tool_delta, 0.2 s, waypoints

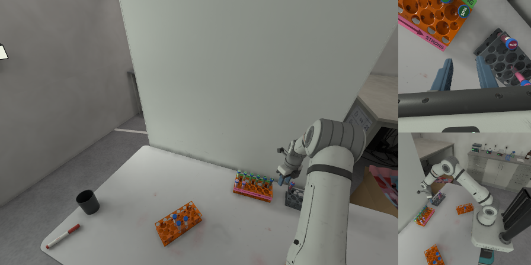R 436 713 575, 0 100 1, 93 0 38, 36. Base. Camera 872, 0 57 82, 100 0 0

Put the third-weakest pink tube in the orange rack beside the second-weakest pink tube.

R467546501499500501500
